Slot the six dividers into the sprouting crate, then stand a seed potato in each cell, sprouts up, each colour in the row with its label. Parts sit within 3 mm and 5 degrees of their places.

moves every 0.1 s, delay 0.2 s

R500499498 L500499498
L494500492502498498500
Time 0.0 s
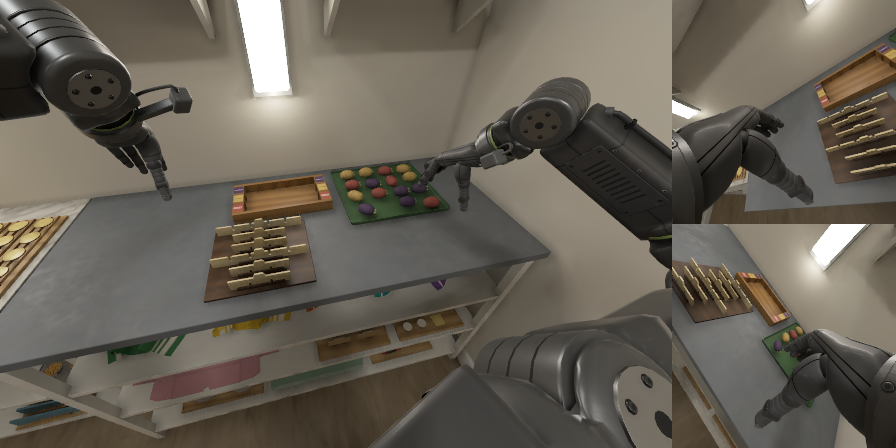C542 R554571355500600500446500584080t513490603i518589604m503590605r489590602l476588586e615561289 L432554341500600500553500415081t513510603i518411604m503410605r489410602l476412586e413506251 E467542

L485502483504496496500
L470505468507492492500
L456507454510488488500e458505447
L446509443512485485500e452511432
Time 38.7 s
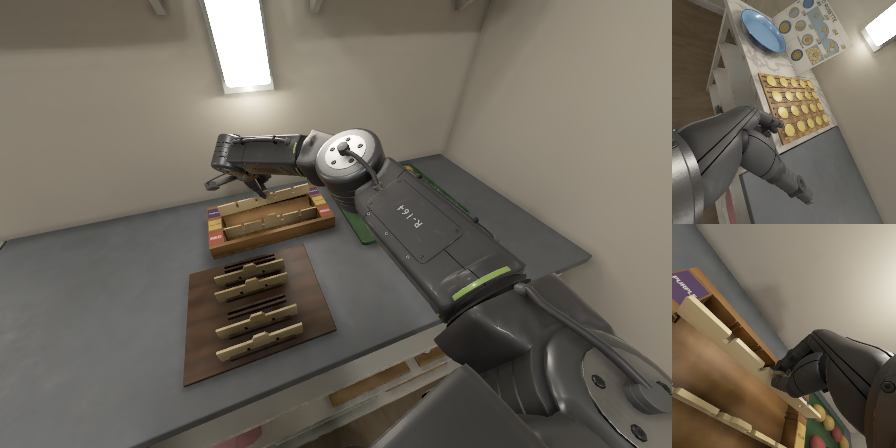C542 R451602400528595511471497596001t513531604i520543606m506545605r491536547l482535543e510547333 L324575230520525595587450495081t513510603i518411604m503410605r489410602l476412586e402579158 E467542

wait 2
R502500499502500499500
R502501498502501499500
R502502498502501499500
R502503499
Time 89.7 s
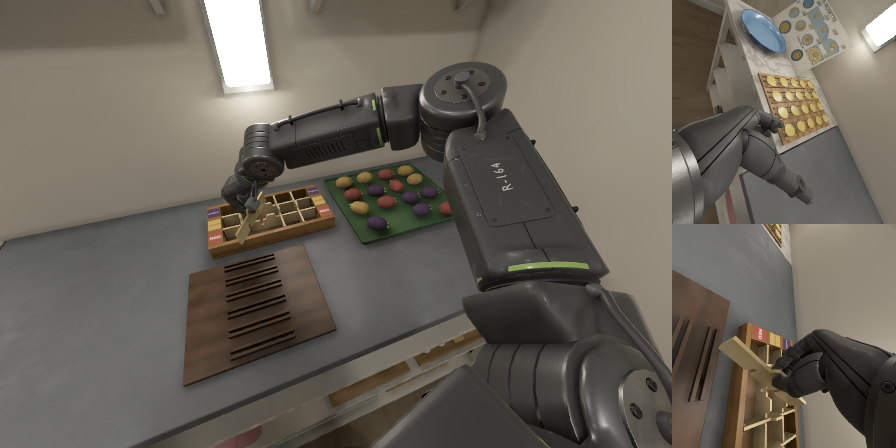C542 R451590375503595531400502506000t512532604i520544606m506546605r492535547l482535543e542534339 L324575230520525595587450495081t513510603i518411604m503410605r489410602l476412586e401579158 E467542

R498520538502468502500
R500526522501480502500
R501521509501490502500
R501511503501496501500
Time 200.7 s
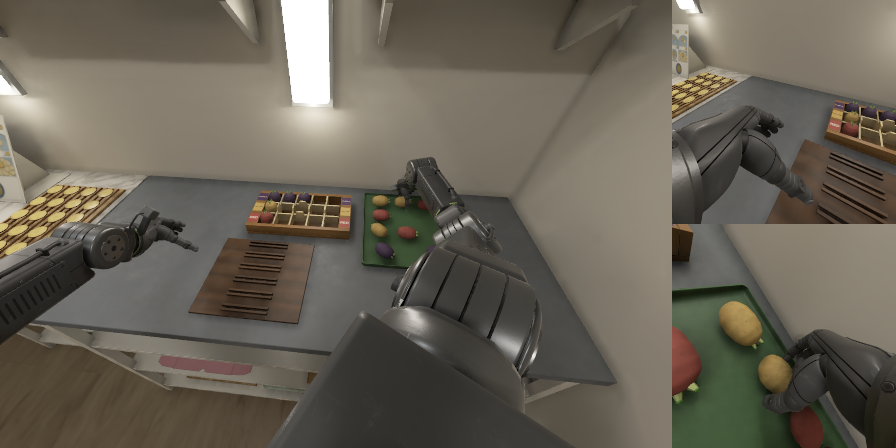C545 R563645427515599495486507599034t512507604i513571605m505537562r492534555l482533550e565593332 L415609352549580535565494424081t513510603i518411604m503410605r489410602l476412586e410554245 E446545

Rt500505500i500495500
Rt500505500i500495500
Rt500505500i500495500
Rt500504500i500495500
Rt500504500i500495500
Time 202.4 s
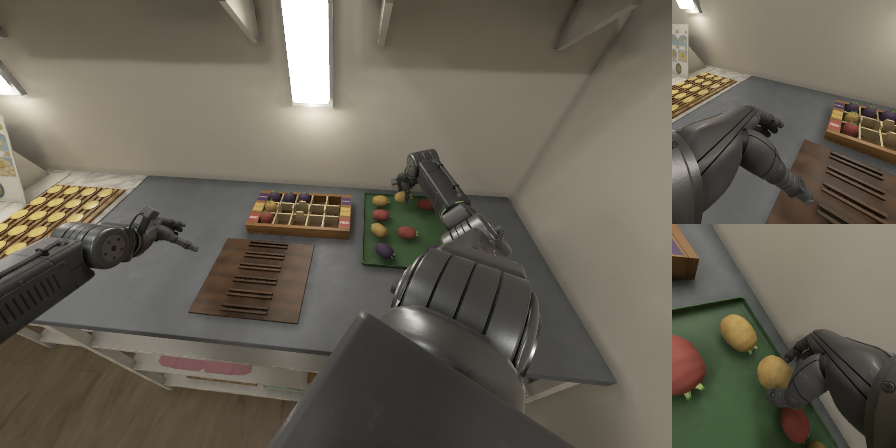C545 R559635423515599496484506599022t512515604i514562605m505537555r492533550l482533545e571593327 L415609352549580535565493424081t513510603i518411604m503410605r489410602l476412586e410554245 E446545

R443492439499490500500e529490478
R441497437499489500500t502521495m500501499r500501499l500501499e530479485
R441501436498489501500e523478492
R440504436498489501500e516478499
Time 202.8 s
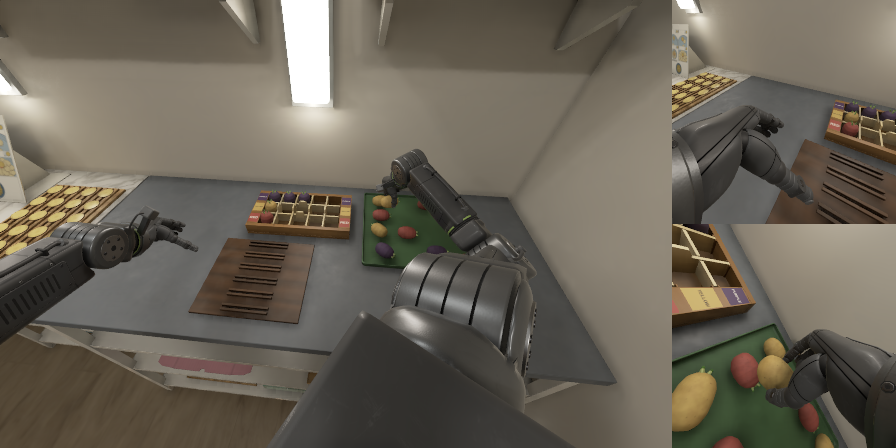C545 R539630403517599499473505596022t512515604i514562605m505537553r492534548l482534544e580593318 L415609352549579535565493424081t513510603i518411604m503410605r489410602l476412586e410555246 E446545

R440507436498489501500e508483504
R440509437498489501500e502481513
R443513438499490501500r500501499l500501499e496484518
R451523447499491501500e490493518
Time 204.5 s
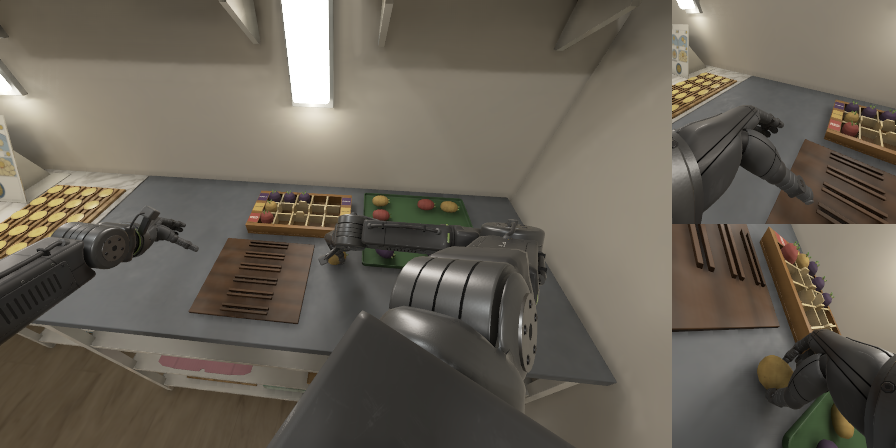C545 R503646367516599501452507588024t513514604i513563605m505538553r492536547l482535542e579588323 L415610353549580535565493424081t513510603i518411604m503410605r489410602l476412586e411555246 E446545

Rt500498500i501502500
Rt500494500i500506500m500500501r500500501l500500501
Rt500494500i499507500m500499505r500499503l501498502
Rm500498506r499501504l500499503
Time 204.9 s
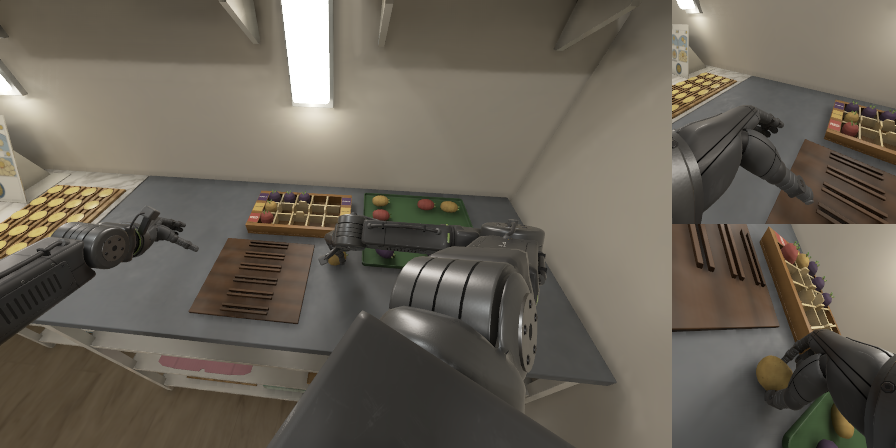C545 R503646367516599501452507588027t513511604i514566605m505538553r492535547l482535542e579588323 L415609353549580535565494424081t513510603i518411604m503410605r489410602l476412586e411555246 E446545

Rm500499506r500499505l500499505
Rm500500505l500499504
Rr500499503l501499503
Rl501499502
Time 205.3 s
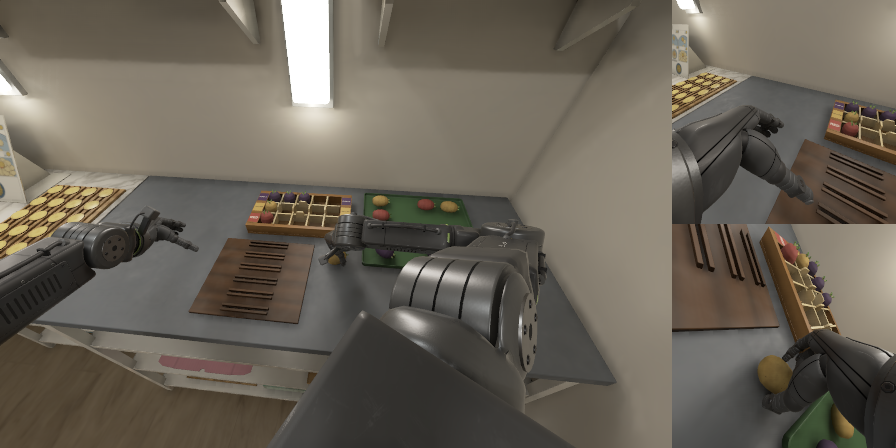C545 R503646367516599501452507588035t513506604i513572605m505536560r492534552l482534547e579588323 L415610353549580535565493424081t513510603i518411604m503410605r489410602l476412586e411555246 E446545

Rr500500502
R501499498499500502500l500500501
R503500499493501511500
R506500501487503521500
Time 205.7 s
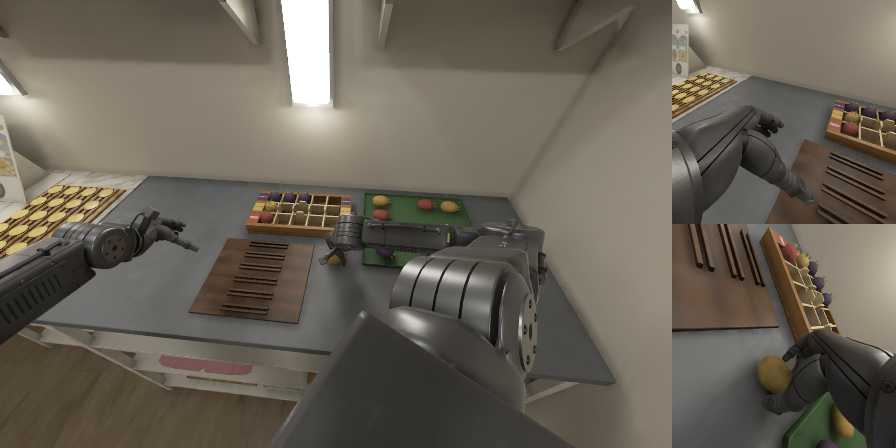C545 R503646366514599500452507588036t513506604i513572605m505536562r492533555l482532550e579588323 L415610353549580535565493424081t513510603i518411604m503410605r489410602l476412586e411555246 E446545

R509501503481505530500
R511501504478506535500
R511501505477506538500
R511501506477507538500
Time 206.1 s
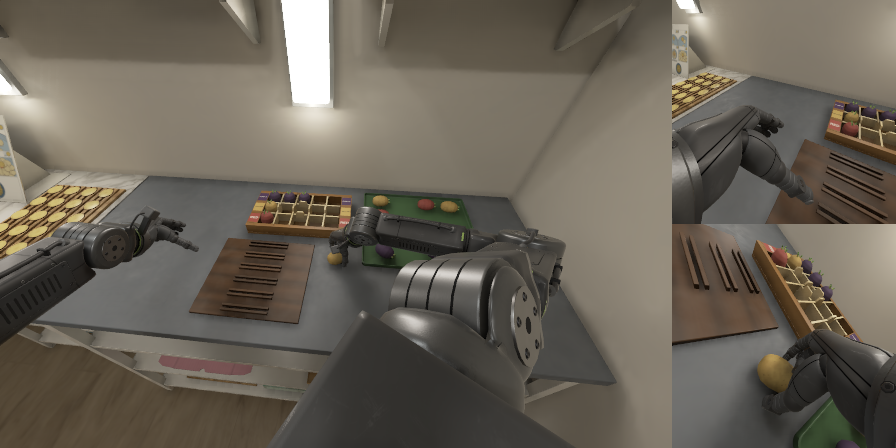C545 R504647367480595477453511588036t513506604i513572605m505536562r492533555l482533550e585588316 L415609353549580536565494424081t513510603i518411604m503410605r489410602l476412586e410555246 E446545

R511501507479508537500e501517480
R509502506481508534500i500501500
R505501503487505524500
hold
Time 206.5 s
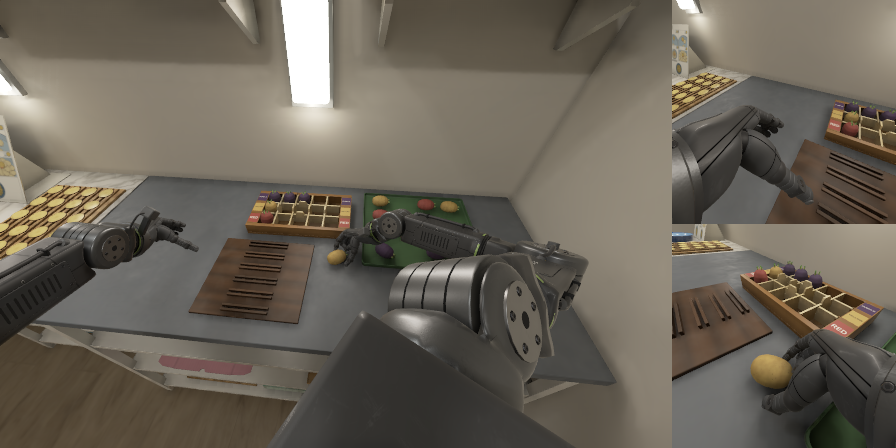C545 R507647368443571460456514588036t513506604i513572605m505536562r492533555l482533550e587592309 L415610353549580535565493424081t513510603i518411604m503410605r489410602l476412586e410555246 E446545

hold
hold
R500499498500500501500
hold
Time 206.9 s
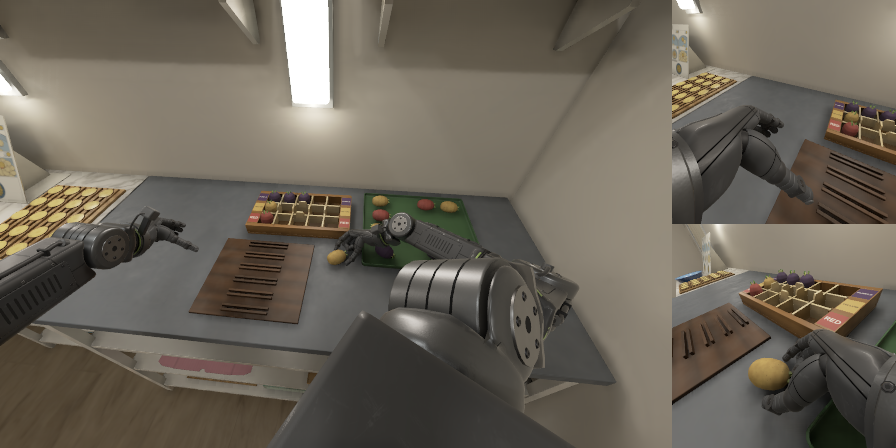C545 R507647368437566458455514588036t513506604i513573605m505536562r492533555l482533550e585596307 L415610353549580536565494424081t513510603i518411604m503410605r489410602l476412586e411555246 E446545

hold
hold
Rt500503500i500497500
Rt500505500i500495500
Rt500505500i500495500
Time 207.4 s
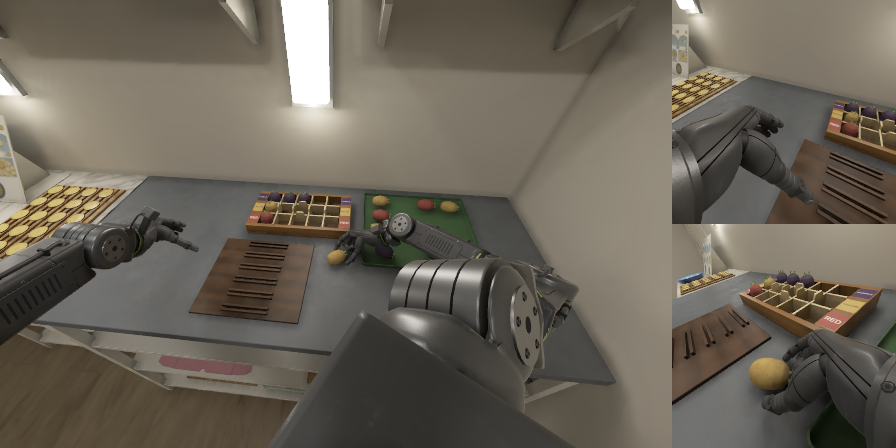C545 R507647368437565458455514588035t513506604i513572605m505536562r492533555l482533550e585596306 L415610353549580535565494424081t513510603i518411604m503410605r489410602l476412586e411555246 E446545

Rt500505500i500495500
Rt500504500i500495500
Rt500504500i500495500
Rt500504500i500495500
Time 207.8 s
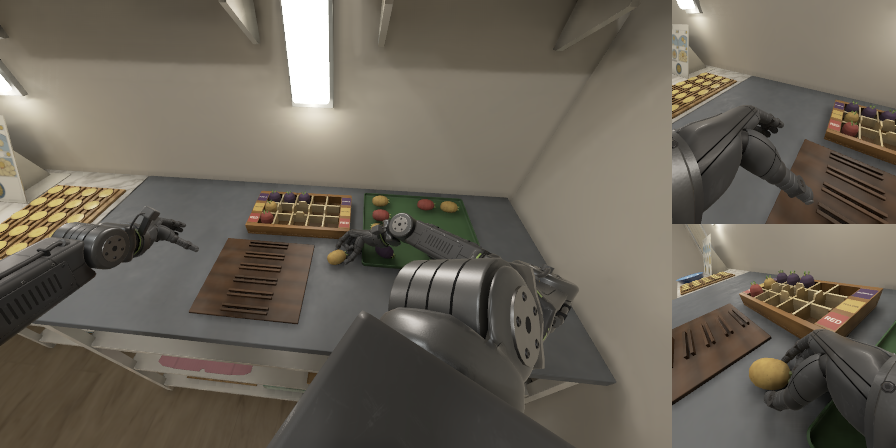C545 R507647368437565458455514588025t513513604i513565605m505536562r492533555l482533550e585596306 L415610353549580535565494424081t513510603i518411604m503410605r489410602l476412586e411555246 E446545

Rt500504500i500495500
Rt500501500i500499500
Rt500507499i500493499m500500499r500500499l500500499
Rt501513498i501487497m500500497r500500498l500500498
Rt501517497i502483496r500500497l501500498
Rm500500497l501500498
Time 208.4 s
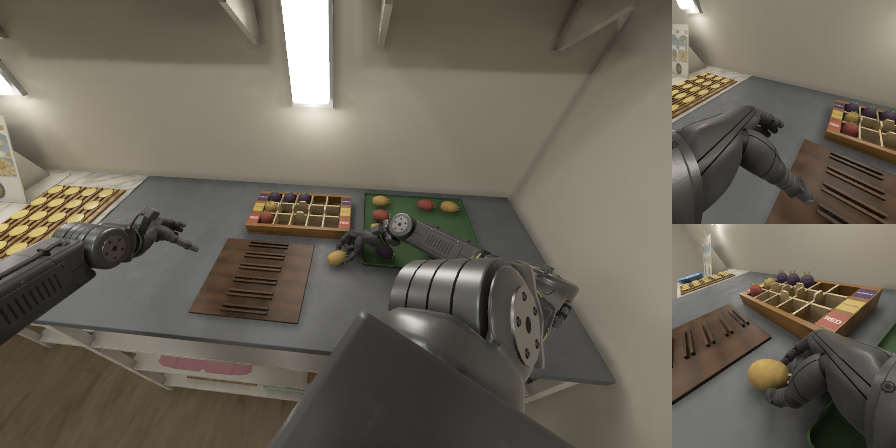C545 R507647368437565458455514588021t513515604i513562605m505536561r492533555l482533549e585596306 L415610353549580535565494424081t513510603i518411604m503410605r489410602l476412586e411555246 E446545

Rt501519495i502482495m500500497r500500498l501500498
Rt501520495i502481495r500500498l500500498
Rm500500497r500500498l500500498
R500497499i503480495r500500498l500500498
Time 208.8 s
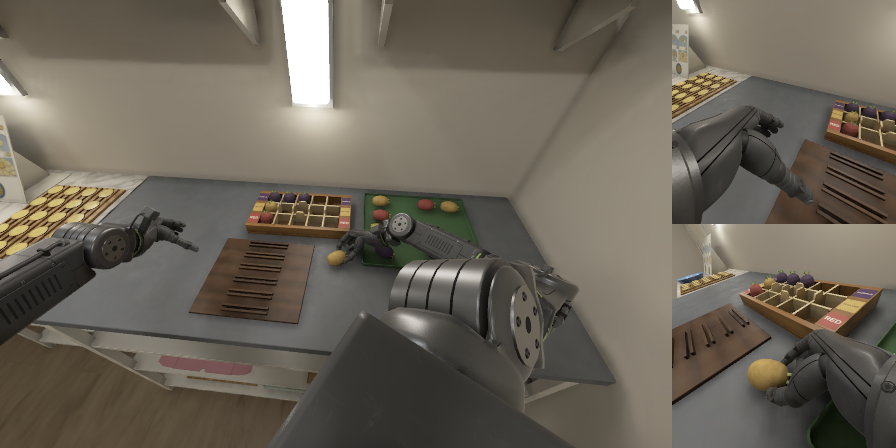C545 R507647368437565458455514588019t513517604i512561605m505537557r492533552l483533547e585596306 L415610353549580535565494424081t513510603i518411604m503410605r489410602l476412586e410555246 E446545

R500490499t502520495m500500498r500500498
R500479500501499500500m500501498l500501498
R496464503505496499500
R491452507510492499500r499501499
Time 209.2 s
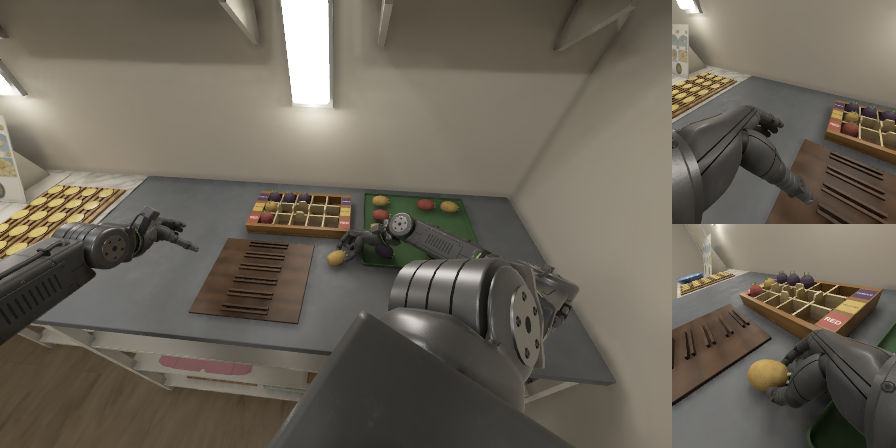C545 R507646368437565458455514588019t512517604i512560605m505537555r492533549l482533545e586595306 L415610353549580535565493424081t513510603i518411604m503410605r489410602l476412586e411555246 E446545

R482455514519484499500
R474465521528476498500e485494531
R469475526534471498500e476499537
R467480528536470498500m500500499r500501499l500501500e472500537
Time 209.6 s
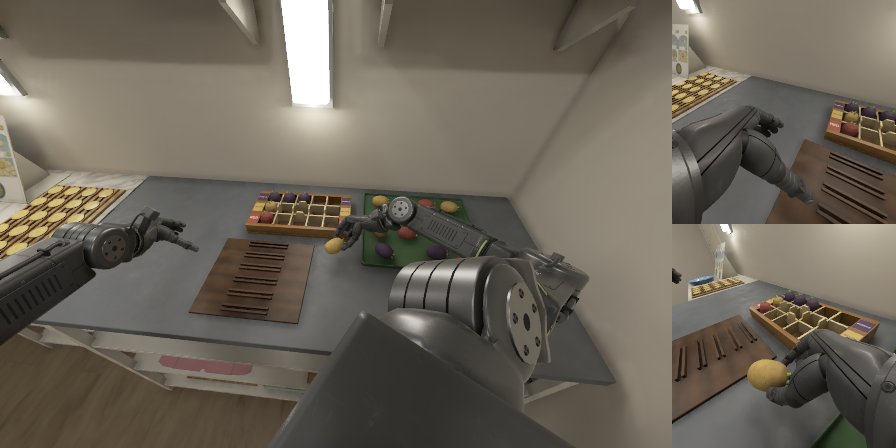C545 R502631373445574462442498581020t512517604i512560605m505538553r491534548l482534543e585591313 L415610353549580536565494424081t513510603i518411604m503410605r489410602l476412586e410555246 E446545

R467482528536470498500e469501535
R468484527537470498500e466501534
R468485526537469498500e464500533
R468486527537469498500e461500531
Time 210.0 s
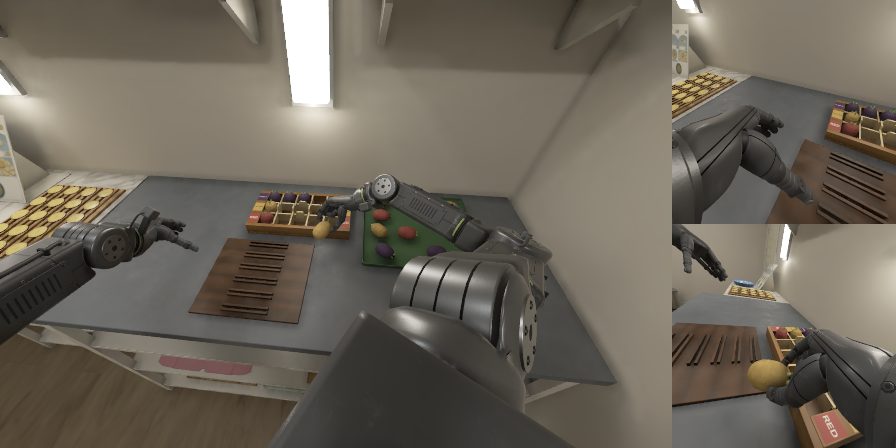C545 R492626382457587476419475554020t512517604i512560605m505538553r492535548l482535543e575591325 L415610352549580535565493424081t513510603i518411604m503410605r489410602l476412586e411554246 E446545

R468488527537470498500e459500529
R468489527537470498500
R469490526538470498500
R469491526538469498500
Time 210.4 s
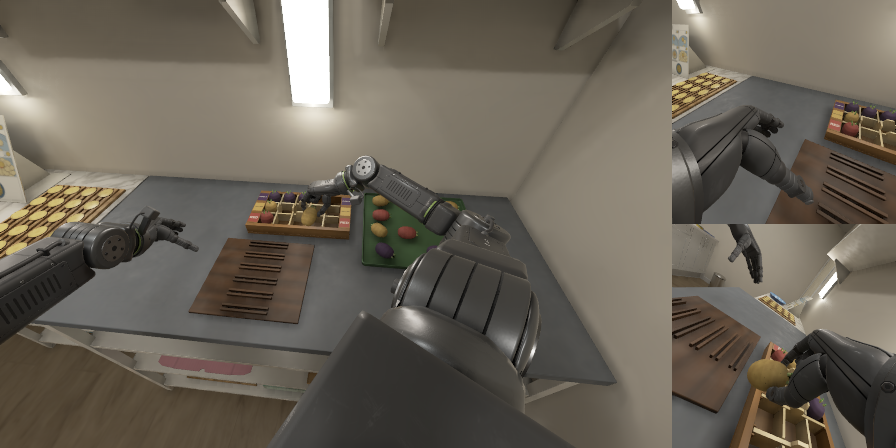C545 R482622393464593501407464508020t512517604i512560605m505538552r492535548l482535543e562591335 L415609352549580536565494424081t513510603i518411604m503410605r489410602l476412586e411554246 E446545

R469492526537469498500
R469493527537469498500
R469497526537470498500
R471503524535472498500
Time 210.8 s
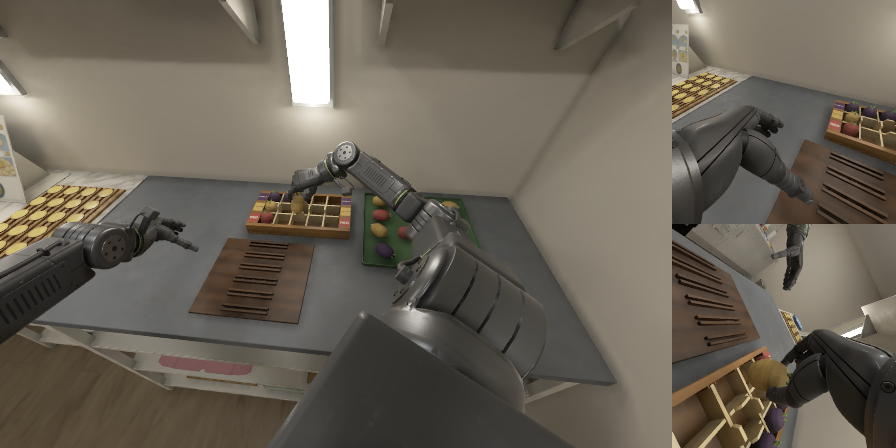C545 R471620403461588527412474460020t513517604i512560605m505538552r492535548l482535543e546590342 L415609352549580536565494424081t513510603i518411604m503410605r489410602l476412586e411554245 E446545

R478513518527479499500
R486521511518486499500
R494519504
R498511500
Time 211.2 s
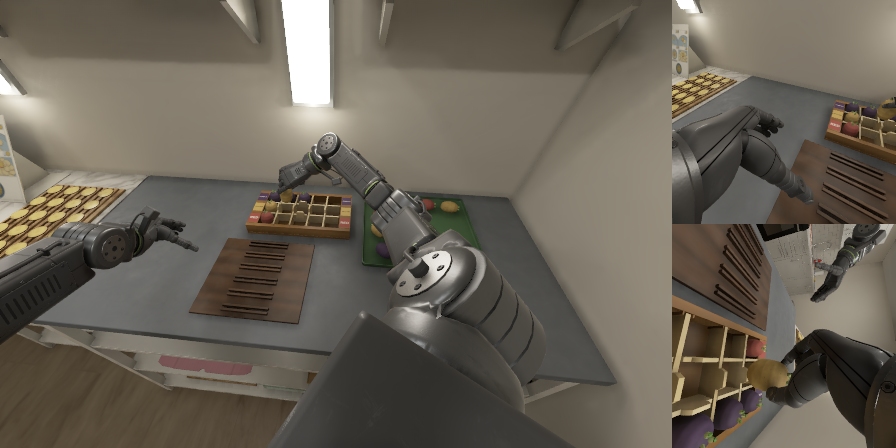C545 R462623413451575545430497428020t513517604i512560605m505538552r492535548l482535543e531588345 L415610352549580536565493424081t513510603i518411604m503410605r489410602l476412586e411554245 E446545

hold
hold
hold
hold
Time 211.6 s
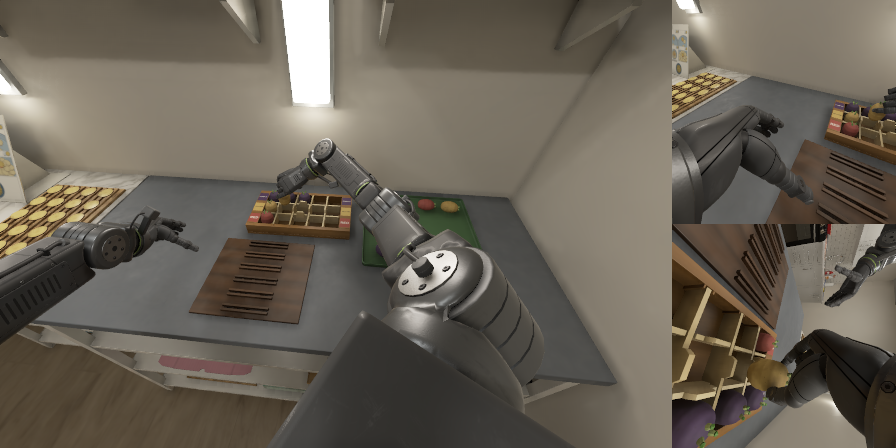C545 R461626413450573546432500427020t513517604i512560605m505538552r492535548l482535543e529588345 L415609352549580535565494424081t513510603i518411604m503410605r489410602l476412586e411554245 E446545

hold
R502508498500500502500
R502518498499500503500
R502527498
R501529498
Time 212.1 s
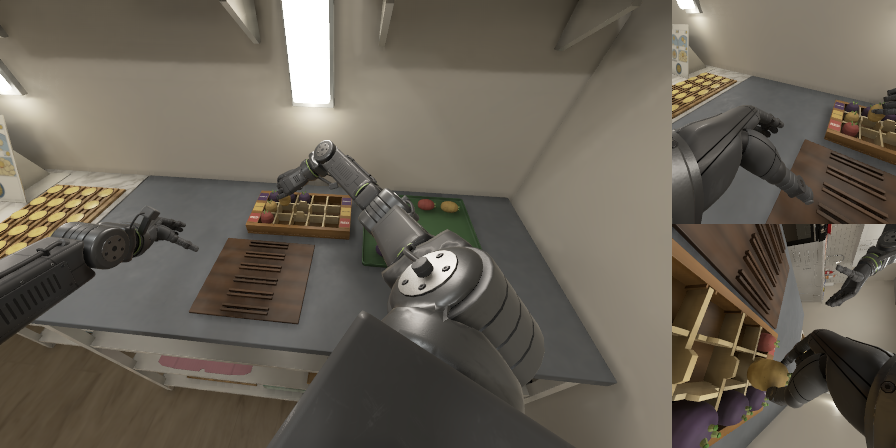C545 R461629414449573546432498427020t513517604i512560605m505538552r492535548l482535543e528589345 L415609352549580535565493424081t513510603i518411604m503410605r489410602l476412586e411554245 E446545

R501524498
R500517497500500500500
R501509497
hold
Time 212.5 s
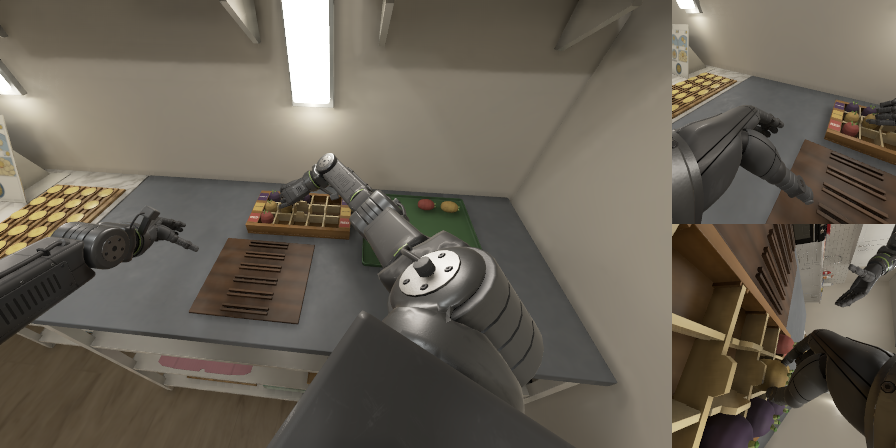C545 R461638414448572545432497427020t513517604i512560605m505538552r492535548l482535543e523589345 L415610352549580535565493424081t513510603i518411604m503410605r489410602l476412586e411554245 E446545

hold
hold
hold
Rt500515497i502485496r500501499
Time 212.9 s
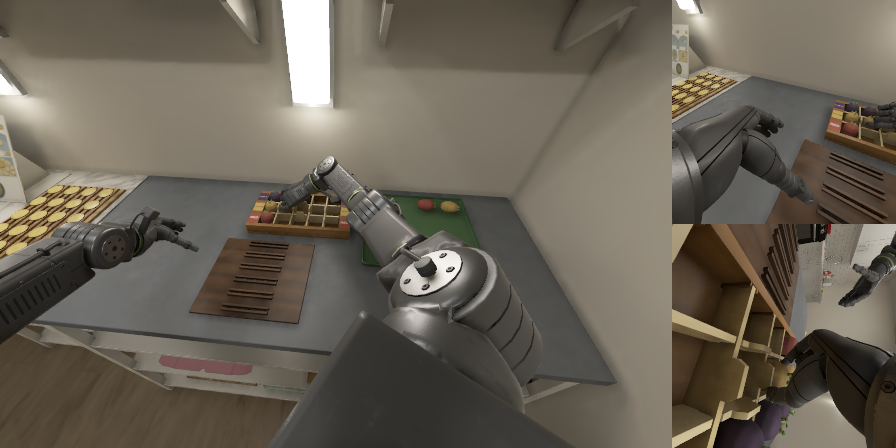C545 R461639414448572545432497427020t512517604i512560605m505538552r492535548l482535543e522589345 L415609352549580536565494424081t513510603i518411604m503410605r489410602l476412586e411554246 E446545

Rt500505499i501495499r500501500
Rt500499500i500501500r500499500
Rt501499500i500501500r500499500
Rt501498500i500501500
Rt501498500i500502500
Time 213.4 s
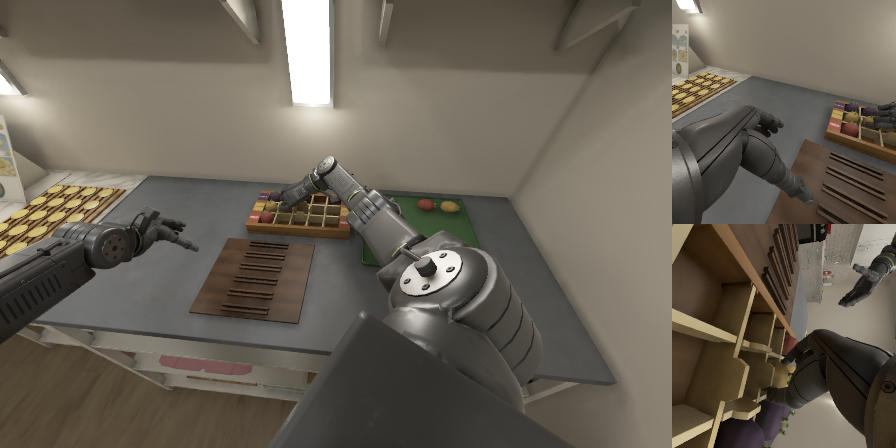C545 R461639414448572545432497427023t512514604i512563605m505538552r492535547l482535543e522589345 L415609352549580535565493424081t513510603i518411604m503410605r489410602l476412586e411554246 E446545

Rt501495500i501506500m500500502r500500501l500500501
Rt500492500i500510500m500499505r500500503l500499503
Rt500494500i500507500m500498506r500499503
Rm500499506r500499505l501498503
R500496497m500500505l501498503
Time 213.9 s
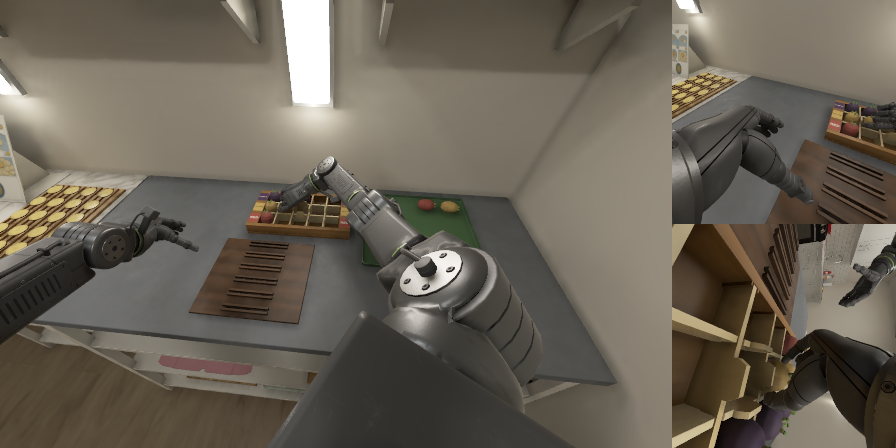C545 R461639414448572545432497427034t512508604i512572606m505536557r492534550l482534546e522589345 L415609352549580535565493424081t513510603i518411604m503410605r489410602l476412586e411554245 E446545

R501485497r500500503
R504473497499501501500r500500502
R520464491494508503500
R539463484488515505500r500500501l500501501
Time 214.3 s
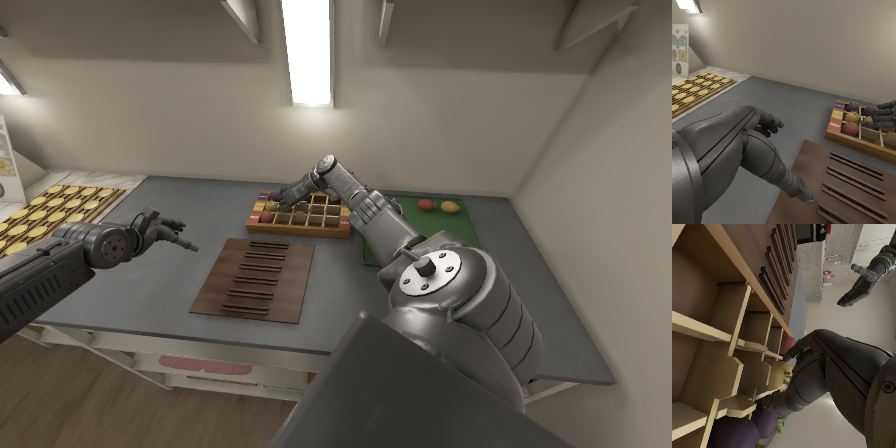C545 R462635414448573545432497427035t512507604i512572606m505536562r492533554l482532549e525590344 L415610352549580535565493424081t513510603i518411604m503410605r489410602l476412586e411554245 E446545

R558471476482522508500e585512479
R570480472477526510500
R575487470475528511500
R577490470474529512500
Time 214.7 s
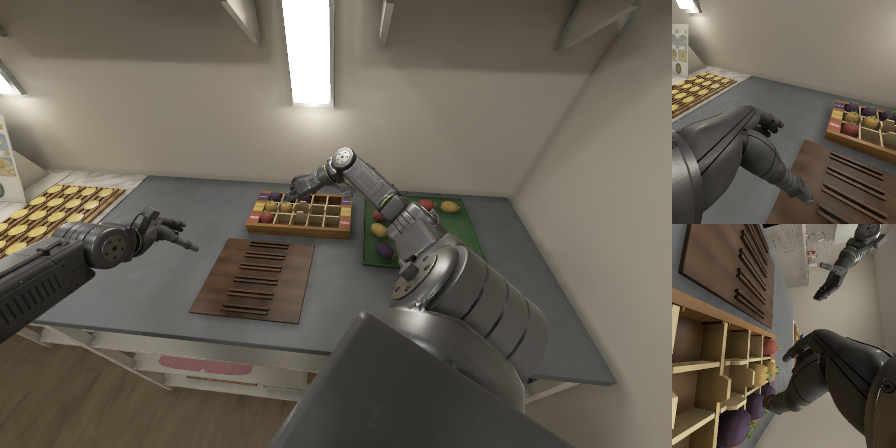C545 R481625406453577543416477451035t512507604i512572606m505536562r492533555l482533550e551594338 L415610352549580535565494424081t513510603i518411604m503410605r489410602l476412586e410554245 E446545

R578491470474530512500
R580492471474530511500
R581493472474530511500
R582495472473531511500
